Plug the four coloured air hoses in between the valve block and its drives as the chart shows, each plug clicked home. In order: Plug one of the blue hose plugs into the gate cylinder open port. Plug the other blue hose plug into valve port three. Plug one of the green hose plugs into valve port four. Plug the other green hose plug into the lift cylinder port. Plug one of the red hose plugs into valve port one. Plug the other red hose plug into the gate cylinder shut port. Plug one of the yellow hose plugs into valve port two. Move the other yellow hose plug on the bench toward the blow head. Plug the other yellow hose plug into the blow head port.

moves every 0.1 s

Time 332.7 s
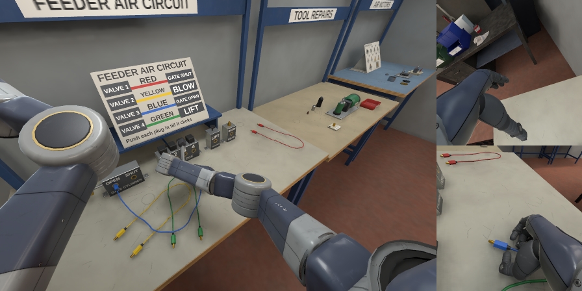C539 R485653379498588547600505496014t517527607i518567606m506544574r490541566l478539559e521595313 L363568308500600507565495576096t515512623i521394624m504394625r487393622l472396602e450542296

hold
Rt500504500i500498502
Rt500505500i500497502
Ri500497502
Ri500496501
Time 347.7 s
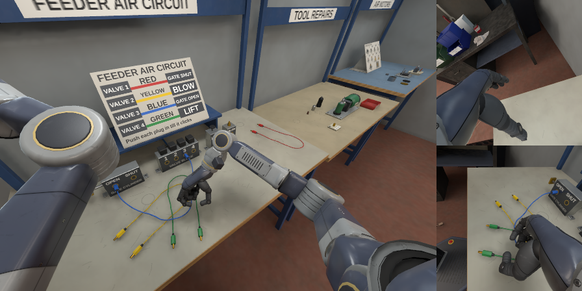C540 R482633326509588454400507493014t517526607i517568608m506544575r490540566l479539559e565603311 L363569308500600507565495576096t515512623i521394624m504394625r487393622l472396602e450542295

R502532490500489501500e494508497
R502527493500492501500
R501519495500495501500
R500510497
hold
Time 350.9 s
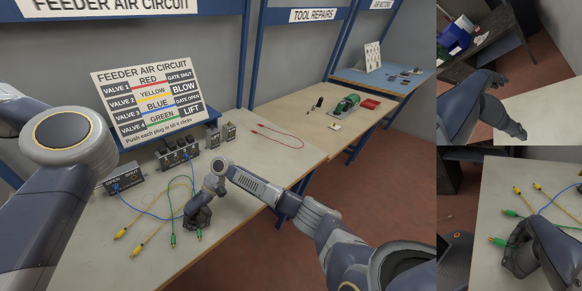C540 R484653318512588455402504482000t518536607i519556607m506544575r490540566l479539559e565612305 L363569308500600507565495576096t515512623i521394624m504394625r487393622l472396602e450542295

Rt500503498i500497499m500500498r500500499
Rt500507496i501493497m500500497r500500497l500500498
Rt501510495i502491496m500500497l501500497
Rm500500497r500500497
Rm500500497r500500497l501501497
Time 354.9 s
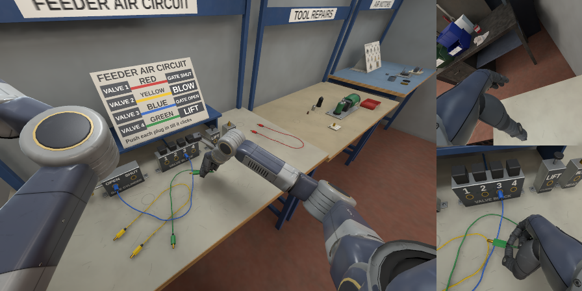C540 R483634364454585473500531595000t517537606i519554607m506545562r489543556l478542551e572601310 L363569308499600507565495576096t515512623i521394624m504394625r487393622l472396602e450542295

R500500514498518500500
R501500513498518500500
R501501513498518500500e491495506
R500501513498518500500
R500501513498518500500
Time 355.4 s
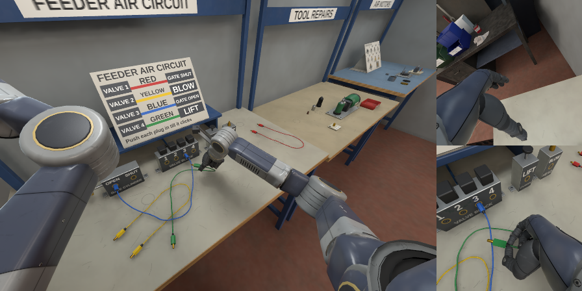C540 R483634373447584486531535588000t517537606i519554607m506545562r489543556l478542551e567600312 L363569308499600507565495576096t515512623i521394624m504394625r487393622l472396602e450542295

R500500513498518501500
R501500513498518501500
R500500513498518501500
R500501513498518501500
R500501513498519502500e486494506
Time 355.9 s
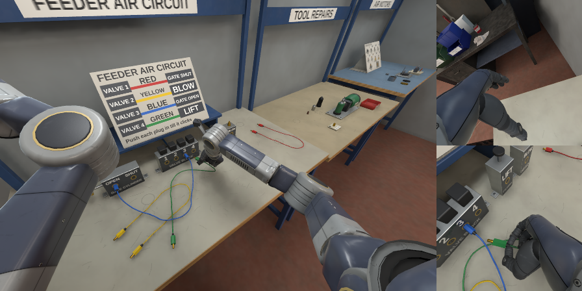C540 R483635381443582502559539571000t517537606i519554607m506545562r489543556l478542551e560599315 L363569308499600507565495576096t515512623i521394624m504394625r487393622l472396602e450542295

R500501513499519502500
R499501512499518501500
R499502512499517501500
R498507513499515502500
R497513513499512502500
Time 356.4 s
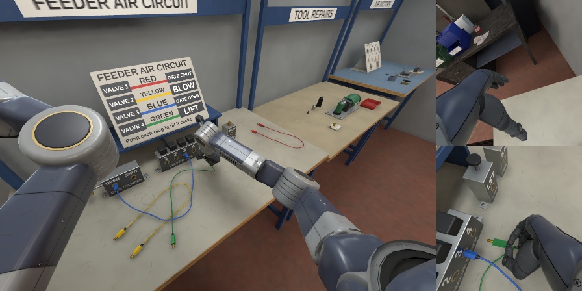C540 R482637390443580518576543548000t517537606i519554607m506545562r489543556l478542551e551596317 L363568308499600507565495576096t515512623i521394624m504394625r487393622l472396602e450541295

R496515511499509501500
R497513509500506501500
R499507505500503500500
R500502501500501500500
hold
hold
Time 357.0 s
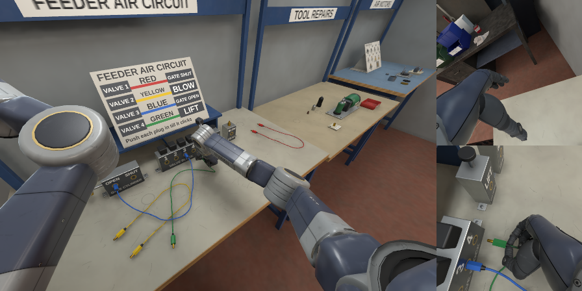C540 R481642393444580522579544542000t517537606i519554607m506545562r489543556l478542551e545596317 L363568308500600507565495576096t515512623i521394624m504394625r487393622l472396602e450541295

R499499500501499500500
R496500503501498500500
R494500505500498500500
R494500506500498500500
R495500505500498499500
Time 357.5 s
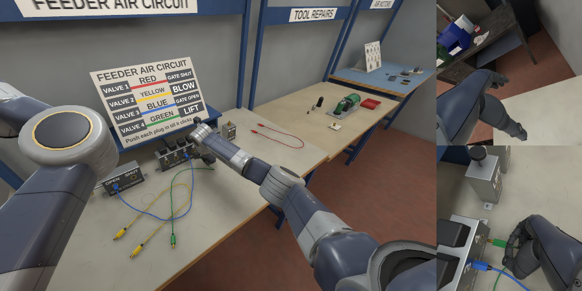C540 R479643396444580520578544544000t517537606i519554607m506545562r489543556l478542551e542594318 L363568308500600507565495576096t515512623i521394624m504394625r487393622l472396602e450541295

R496499504
R497499503
R498499503
R498499502
R498499502
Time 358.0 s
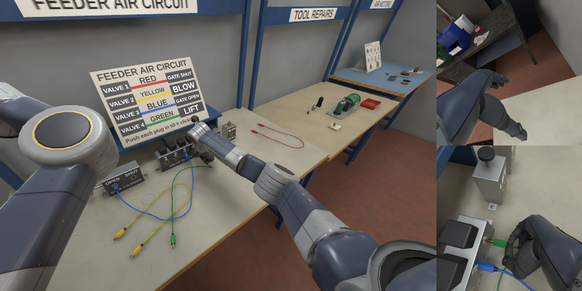C540 R477643398444580520578544545000t517537606i519554607m506545562r489543556l478542551e538592318 L363568308500600507565495576096t515512623i521394624m504394625r487393622l472396602e450541295

R498499502
R498499502
Rt501505498i501495498
R499498501t501506497i501494497
Rt502507497i502493497
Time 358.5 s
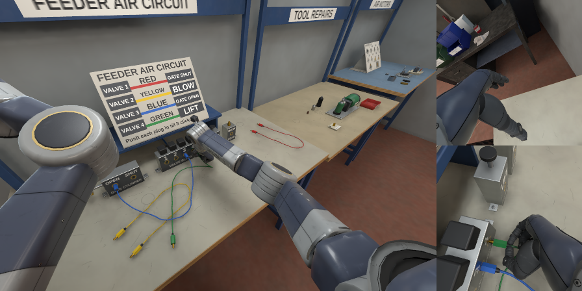C540 R476643399444581520578544545000t517538606i519554607m506545562r489543556l478542551e536591319 L363568308499600507565495576096t515512623i521394624m504394625r487393622l472396602e449541295

Rt502508496i502492496
Rt502509495i501491495
R497497501
R497497501t502509495i501491495
R496497503
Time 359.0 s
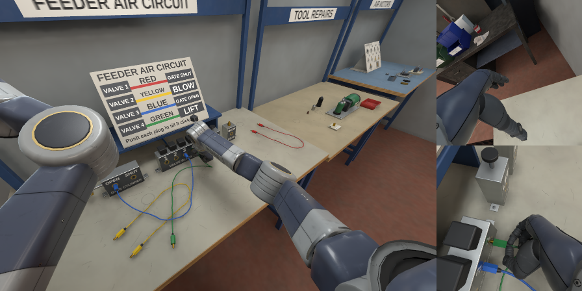C540 R476643400444581520578543545000t517538605i519554607m506545562r489543556l478542551e536591319 L363568308500600507565495576096t515512623i521394624m504394625r487393622l472396602e449541295

R495498504
R493497505
R492496506
R491496507
R490496508
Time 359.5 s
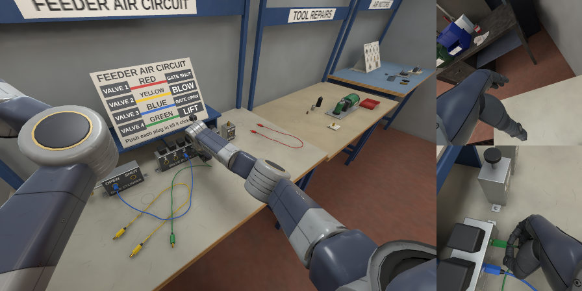C539 R474643402444581519579543544000t516539605i519554607m506545562r489543556l478542551e531589319 L363568309499600507565495576096t515512623i521394624m504394625r487393622l472396602e449542296

R492496507
hold
R493496506
hold
R493496505
R495496502
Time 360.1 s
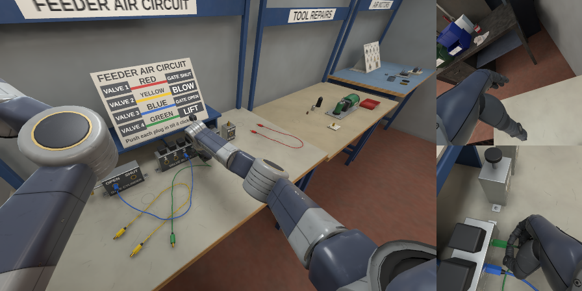C539 R474643402445581520579543544000t516538605i519554607m506545562r489543556l478542551e530588320 L363568309499600507565495576096t515512623i521394624m504394625r487393622l472396602e448542296

R498496498
R500497495e512501501
R502498492
R503498492
Rt501508496i501492496
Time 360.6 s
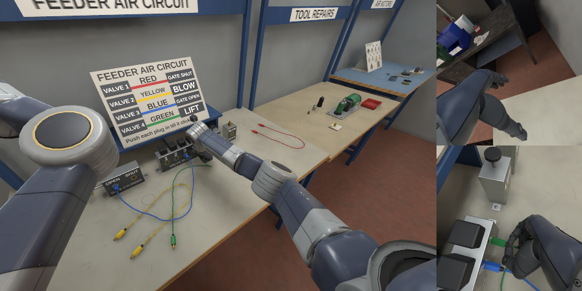C540 R475642399444580520578543545000t518538606i519553607m506545562r489543556l478542551e536590318 L363569308500600506565495576096t515512623i521394624m504394625r487393622l472396602e450541294

Rt501510495i502491495
hold
hold
R502499498i502490495
R502500500
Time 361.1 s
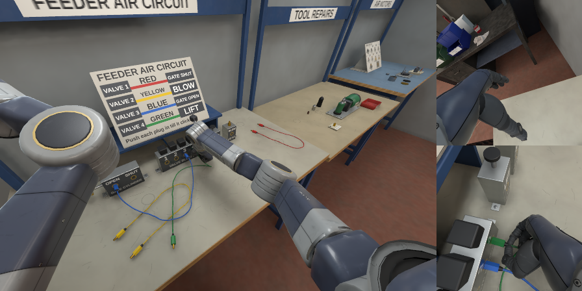C540 R475642399444580519578544545000t519539606i519553608m506545562r489543556l478542551e536590318 L363568308500600507565495576096t515512623i521394624m504394625r487393622l472396602e450541294

R500500501
R498499502t500510494
R496498504t500507496i501493496
R494498505t501508496i502492496
R493498506t502509495i502491494
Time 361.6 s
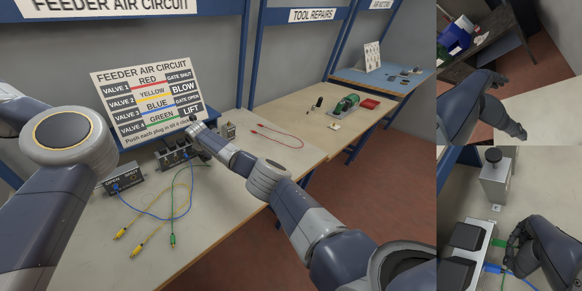C539 R474643401445581519579543544000t517539606i520554608m506545562r489543556l478542551e532588319 L363568308499600507565495576096t515512623i521394624m504394625r487393622l472396602e449542296

R493498506t502510495i502490494
R492497507
hold
hold
R493497506
hold
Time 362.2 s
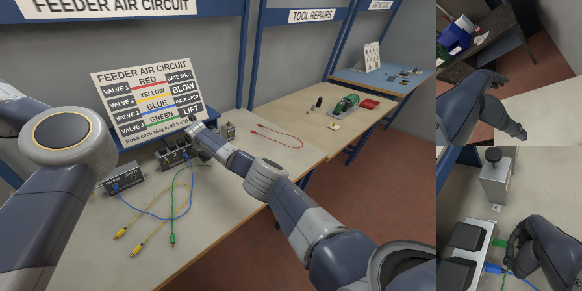C539 R474643403445581520579543544000t516539605i519554607m506545562r489543556l478542551e529588320 L363568309499600507565495576096t515512623i521394624m504394625r487393622l472396602e448542297

R493497505
R495497502
R498497499
R501498495
R502499492
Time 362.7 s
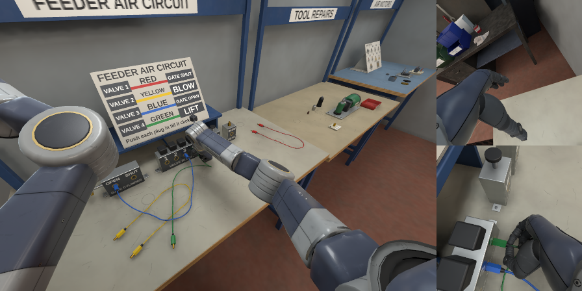C540 R475643400444580520578544545000t517539605i519554607m506545562r489543556l478542551e534590318 L363569308500600506565495576096t515512623i521394624m504394625r487393622l472396602e449542295

R502499492
R502499494
hold
hold
R500499499
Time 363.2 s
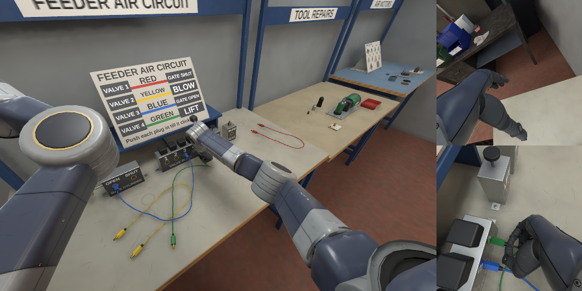C540 R475643399444580520578543545000t518539606i519553607m506545562r489543556l478542551e536591318 L363568308500600507565495576096t515512623i521394624m504394625r487393622l472396602e450541295

R499499501t500504497i501496497m500500502r500499502l500499501
Rt499495500i499506500m500499507r501497506l501499503
Rt499488502i498513500m500500507r500498506l501497506
Rt499488501i498513500m500499508r500499505l501499507
R501499499
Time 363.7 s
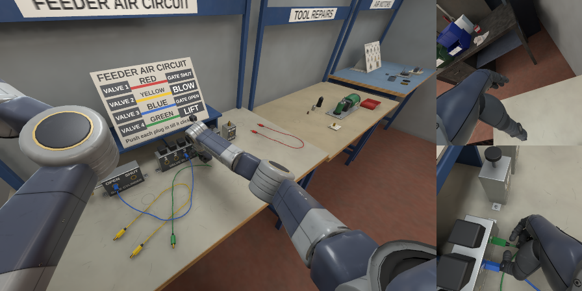C540 R475643400444580520578544545012t517528607i517567608m506544572r490541563l479539558e535590318 L363568308500600507565495576096t515512623i521394624m504394625r487393622l472396602e450541295

R503495496i500502500m500500504r500500502
R505490493m500500502r500500502l500500501
R508484489r500500502
R511478485r500500502
R515472480
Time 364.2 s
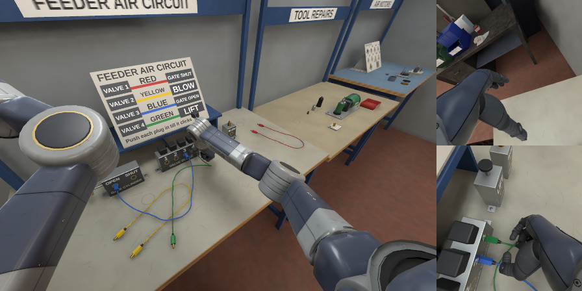C540 R478635395444580520578543545014t517526607i517567608m506543574r490541566l478539560e542591319 L363568308500600507565495576096t515512623i521394624m504394625r487393622l472396602e450541295

R518468476e529500501
R520468473e529499500
R520470473e527500498
R518474475
R515479479
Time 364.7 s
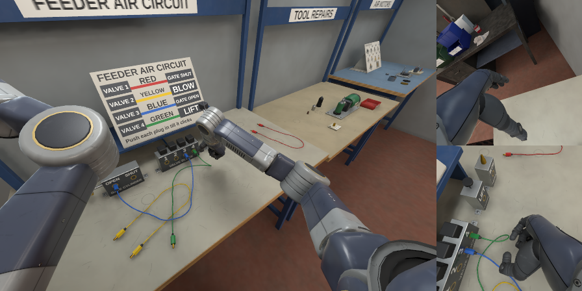C540 R488619381444580520578543545014t517526607i517567608m506543574r490541566l478539560e556592319 L363568308500600507565495576096t515512623i521394624m504394625r487393622l472396602e449541295

R511484484
R508489488
R504494493
hold
R500499499
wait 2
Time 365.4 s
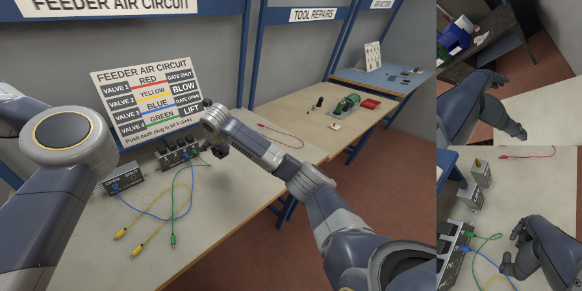C540 R491615377444580520578543545014t517526607i517567608m506543574r490541566l478539560e560592318 L363568308500600507565495576096t515512623i521394624m504394625r487393622l472396602e450542295

hold
hold
R500499499
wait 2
B500497502
B499489508
B498478517
B498466526
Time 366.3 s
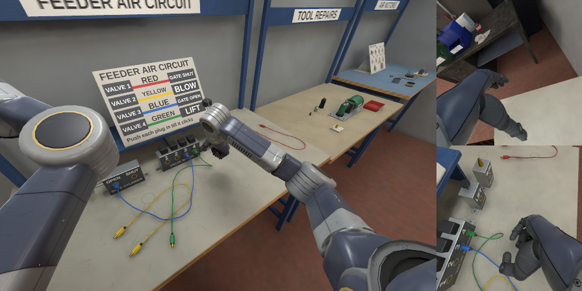C540 R491615377444581520578543545014t517526607i517567608m506543574r490541566l478539560e562592318 L364569308500600507565495576096t515512623i521394624m504394625r487393622l472396602e451542295

B497456534
B497448540
B497442545
B497439548
B497438549
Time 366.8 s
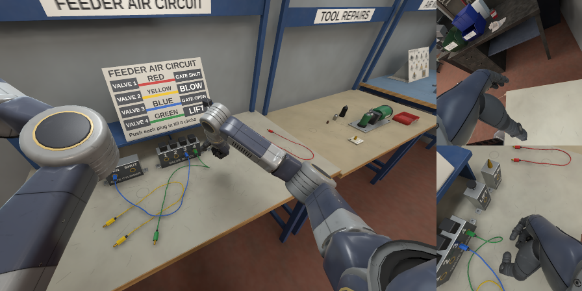C540 R491615378444580520578544545014t517526607i517567608m506543574r490541566l478539560e560592318 L363568308500600507565495576096t515512623i521394624m504394625r487393622l472396602e449542295

B497438548
B497441545
B497447541
B498455535
B498465528
